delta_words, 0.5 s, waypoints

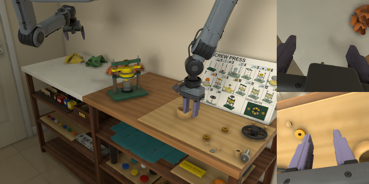R 216 521 966, 0 100 -1, -69 1 72, 38. L -414 328 1654, -2 83 56, 100 -3 7, 94. Base. Camera 648, -1 40 92, 100 2 0

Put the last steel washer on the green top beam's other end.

R right 74 down 80 near 121 cw 28 L right 0 B500500500
